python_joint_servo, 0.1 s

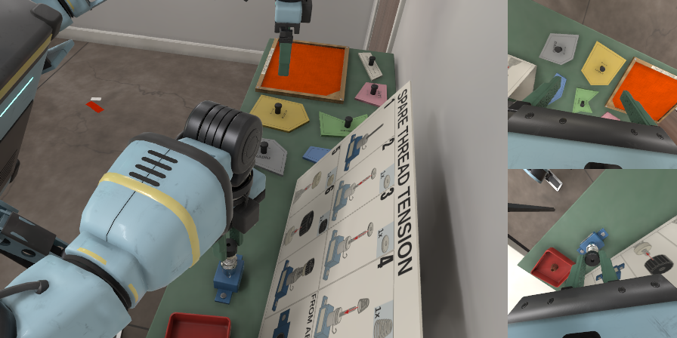R joints 130 31 -92 98 -82 91 -78, 520 -130 94, 1 1 -100, 59 81 1, 26. L joints 145 39 -105 75 108 -96 34, 594 296 179, 0 0 -100, 0 100 0, 110. Torso joints 365. Camera 567 -494 602, -2 72 -69, 100 6 3
right.servo_j([2.265, 0.549, -1.603, 1.702, -1.424, 1.597, -1.355])
right.gripper.move(0.026)
left.servo_j([2.533, 0.687, -1.839, 1.305, 1.889, -1.676, 0.589])
left.gripper.move(0.110)
torso.move(0.365)

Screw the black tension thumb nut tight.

right.servo_j([2.278, 0.552, -1.622, 1.706, -1.417, 1.585, -1.042])
right.gripper.move(0.015)
left.servo_j([2.533, 0.687, -1.839, 1.306, 1.889, -1.676, 0.590])
